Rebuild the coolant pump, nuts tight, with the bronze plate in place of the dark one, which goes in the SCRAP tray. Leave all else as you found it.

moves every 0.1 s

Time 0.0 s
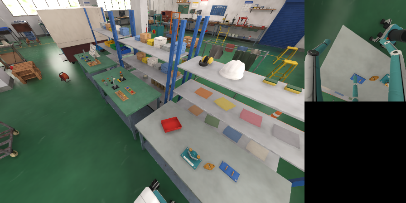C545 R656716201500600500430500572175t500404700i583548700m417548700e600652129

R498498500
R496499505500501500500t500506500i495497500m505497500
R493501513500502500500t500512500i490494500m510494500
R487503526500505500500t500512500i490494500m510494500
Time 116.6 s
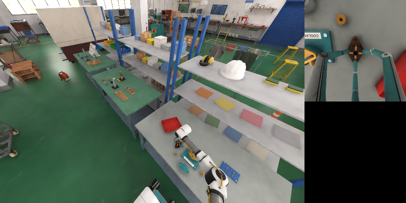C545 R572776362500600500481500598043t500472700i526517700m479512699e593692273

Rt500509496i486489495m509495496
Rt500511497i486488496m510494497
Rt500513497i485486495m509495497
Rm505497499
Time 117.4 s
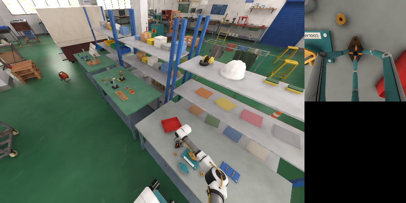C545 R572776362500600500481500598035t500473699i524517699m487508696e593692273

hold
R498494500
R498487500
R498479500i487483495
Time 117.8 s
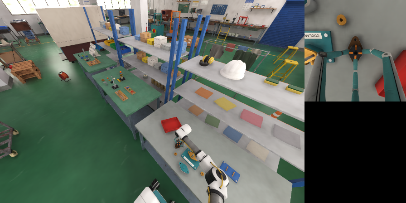C545 R571774362500600500481500598035t500473699i525516700m488508696e594692273

R499473500
R501467498e509483500
R504462494e514479497
R511459487
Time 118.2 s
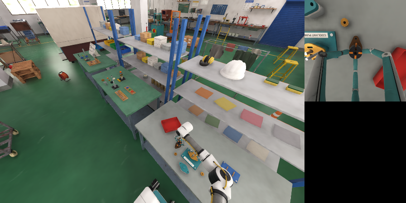C545 R572764361500600500481500598035t500473699i526516700m488508696e597687272

R520455478500499500500i486483494m502499499
R527455469
R534456463
R538462458499499500500
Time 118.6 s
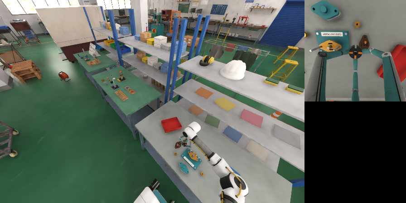C545 R582749351500600501480499598035t500472699i526515700m488508696e608681264

R541469456
R540478456
R536487459499499500500i486482495m501500500e529492460
R529496467
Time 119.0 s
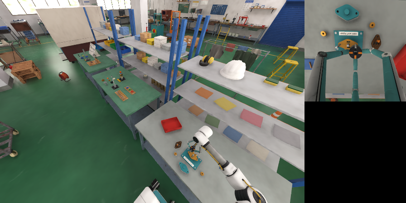C545 R595743337500600501479499598035t500472699i526515700m488508696e619678250

R521505476
R512514486
R505522493
R501524498
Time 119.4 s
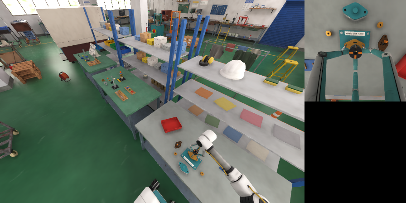C545 R599747332500600500479500598036t500472699i526515700m488508696e623679243

R499522499
R498514500
R498507500i485484494
hold
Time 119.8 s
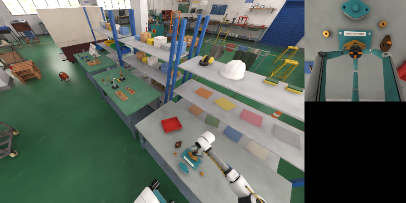C545 R599753332500600500479500598036t500472699i526515700m488508696e622682243

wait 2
R498498499
R498500498500499500500t501512498m500499500
R497502497500498500500
R497504497
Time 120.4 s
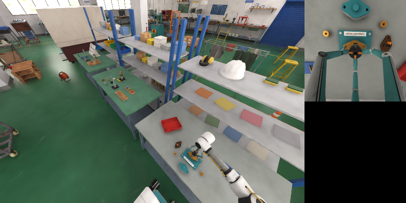C545 R599754331500600500478500598036t500472699i526515699m487508697e622683242

R497504499
R498504500
R498505500
R499505500
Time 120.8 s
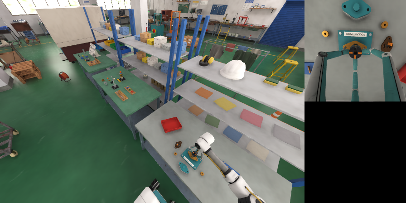C545 R599756331500600500477500597036t500472699i526515699m487508697e622684242

R499505499
R499505500
R498505499
R498505500
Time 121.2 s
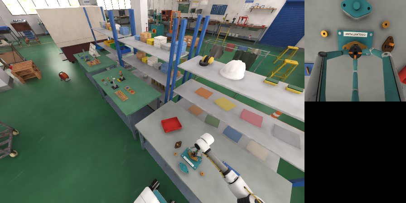C545 R599758331500600500477500597036t500472699i526515699m487508697e622685242

R498505500
R499505500
R499505500
R499505500
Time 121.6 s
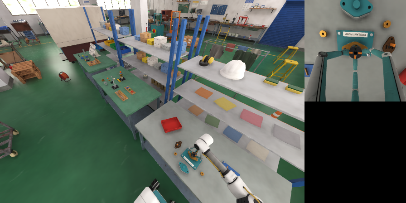C545 R599761331500600500477500597036t500472699i526515699m487508697e622686242

R499505500
R498505500
R498505499
R498505499
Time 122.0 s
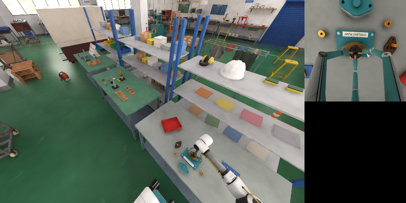C545 R599763331500600500477500597036t500472699i526515699m487508697e621687242

R499505500
R499506500
R498505500
R498503499
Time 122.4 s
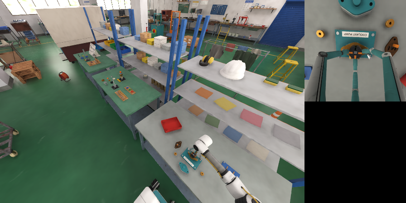C545 R599765331500600500477500597036t500472699i526515699m487508697e621688242

hold
hold
R498500499t500508498i491489497m501500500
R496500498t500502500i498497500m501500500
R495500497t500499500i501500500m499500500
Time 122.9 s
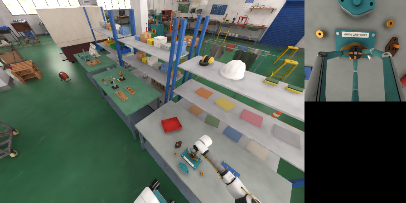C545 R599766331500600500477500597037t500472700i526517700m486508697e621689242

R494500496t500498500i502500500m499501500
R494500496t500498500i502500500m499501500
R496498497t500498500i502501500m500500499
R497491498t500495500i505502500m494504500
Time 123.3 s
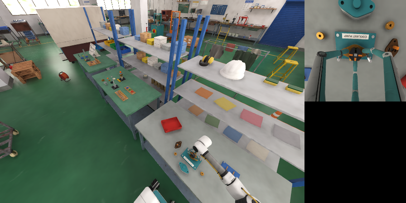C545 R598766330500600500477500597045t500469700i528517700m481511698e621689241

R498482499t500496500i503501500m489506501
R498471500t500498500i501500500m488507502
R499465501m494504501e505481501
R499468501m499501501
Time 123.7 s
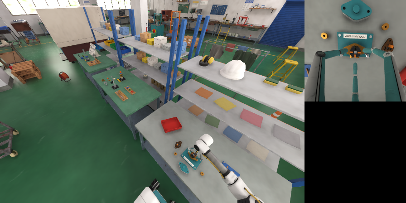C545 R597757330500600500477500597057t500465700i530518700m469518699e622686241

R499474500
R498485500
R499492500
hold
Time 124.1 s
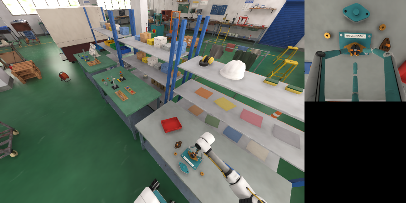C545 R598752330500600500477500597057t500465700i530518700m470518700e623682241

R499498500
hold
hold
R498491500
R496483502t500503500i497498500m503498500
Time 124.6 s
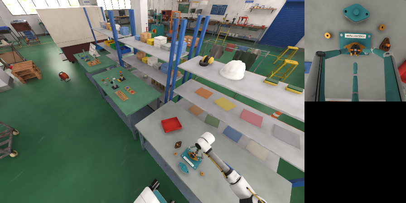C545 R598751330500600500477500597056t500466700i530518700m470517700e623682241

R490480508t500509500i493496500m508495500
R480484516500501500500t500512500i489494500m511494500
R469494527t500512500i489494500m511494500
R459503535t500504499i495497499m506497499
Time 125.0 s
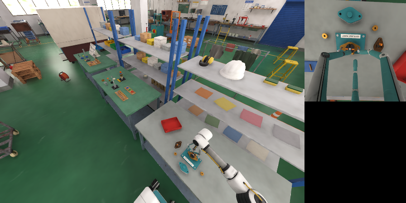C545 R591747336500600500478500598028t500480700i518511700m483510700e620680247

R454515540500501500500t500517494i480488492m521488492
R451524541500502500500t500501500i498499500m502499500e465510543
R453531540t500512496i485491494m515491494
R455535538t500494503i508504504m491505504
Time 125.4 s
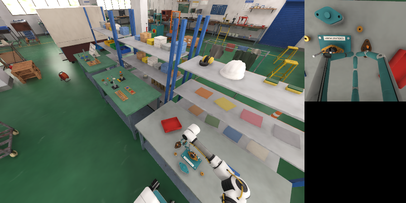C545 R576755349500600499480501598001t500491696i506503695m495502695e609683262

R461538533501501499500i507504503
R469538526
R480532516
R490524508
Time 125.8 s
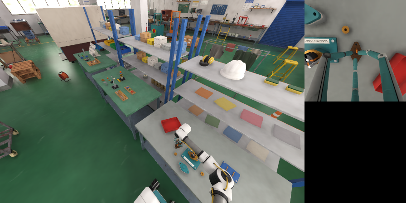C545 R567767357500600499480501598021t500483699i515509699m485509700e598688270

R496514502
hold
hold
hold
hold
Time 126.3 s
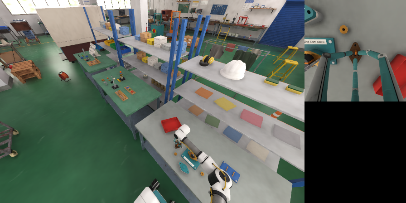C545 R567770358500600500480500598022t500483699i515509699m485509700e597690271

R499505501500503500500
R499510501500505500500
R498514501
R498512501500503500500
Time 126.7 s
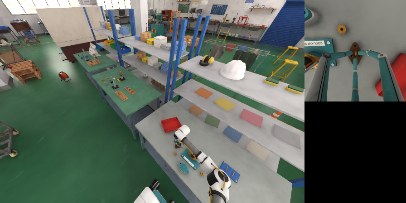C545 R567773358500600500485500599022t500483699i515509699m485509700e596692271

R498508500
hold
R499501500
Rt500502500i498499500m503498500
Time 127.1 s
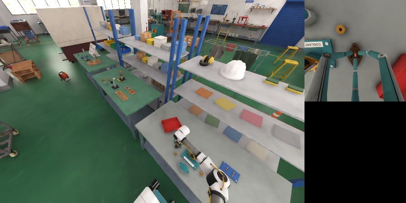C545 R567775358500600500485500599022t500483699i515509699m485509700e595693271

Rt500505500i496498500m505497500
Ri496498500
Rt500505500i496498500m505497500
Rt500505500i496498500m505497500
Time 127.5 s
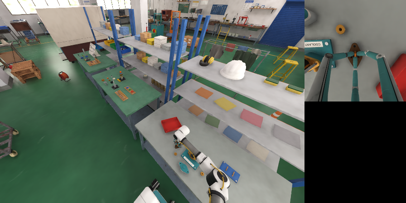C545 R567775358500600500485500599009t500489699i510506699m491505700e595693271

Rt500505500i496498500m505497500
Rt500505500i496497500m505497500
Rt500502499i497498499m504498498
Rt500506497i492495496m508495496
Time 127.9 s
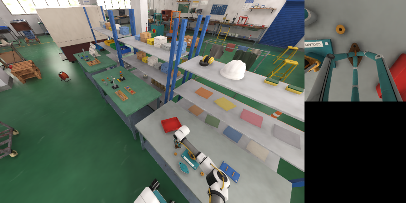C545 R567775358500600500485500599003t500492700i508505700m495503699e595693271

Rt500507496i491494495m509495495
Rt500507497m506496497
Rt500506498
Ri492494497
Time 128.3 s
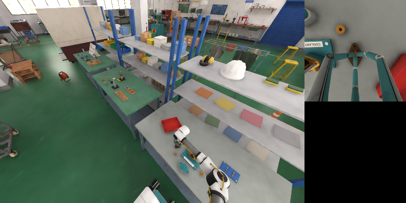C545 R567775358500600500485500599001t500492699i507505699m496502698e595693271

Ri492493497
hold
Rt500507498m506497498
Ri492493496
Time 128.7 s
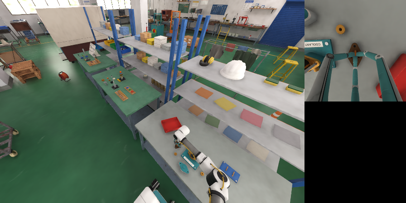C545 R567775358500600500485500599001t500492699i507505699m496502699e595693271

R499494500
R499486499i492492496
R503475495t500506498i494493497m505497498e511486498
R509465488t500505498i495494497m503498498
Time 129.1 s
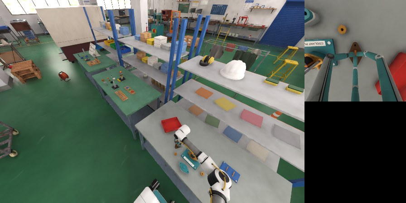C545 R567770357500600500485500599001t500492699i508505699m496502699e597691270

R518458479500499500500
R527455470m503498499
R532455464
R535454462
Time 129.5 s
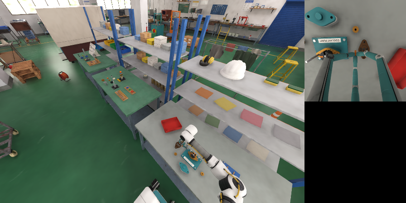C545 R575757349500600501484499599002t500492699i508505699m496503699e608685262

R535458460499499500500t500506498i493493497m504497498
R536462460t500507498i492492497m505497498
R534470461i491491496m506496498e530484461
R533479464499499500500t500505498i494493497m503498499
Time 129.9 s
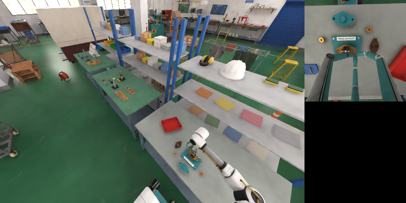C545 R588743335500600501484499599001t500492699i508504699m496502699e619680250

R526492471m502499499
R518509479
R509523488
R503532495
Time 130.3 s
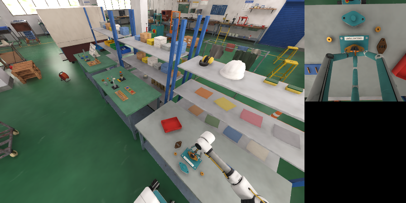C545 R594747328500600500483500599002t500492699i508504699m496502699e624680242

R500533499
R498528500
R498519500
hold
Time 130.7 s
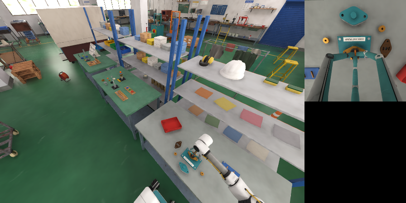C545 R594755328500600500483500599002t500492699i508504699m496502699e623685241

R499503500
hold
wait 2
R499500500
R499501499
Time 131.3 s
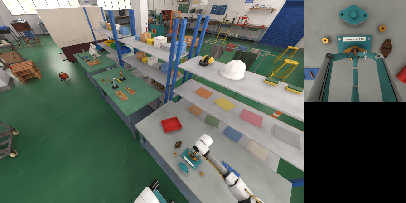C545 R595757328500600500483500599002t500492699i508504699m496502699e623686240

R499504499
R499505499
R499506500m501498499
R499506500
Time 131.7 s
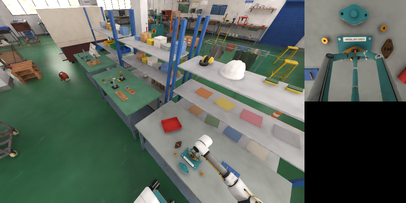C545 R595758328500600500483500599002t500492699i508504699m495502699e622686240

R498506500
R498505500
R498504500
R499504501
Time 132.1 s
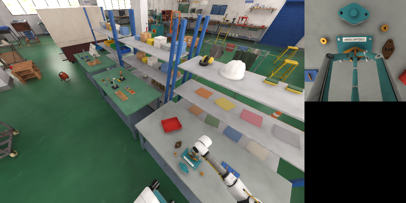C545 R595760328500600500483500599002t500492699i508504699m495502699e622687240

R499503501
R499502500
R499501500
hold
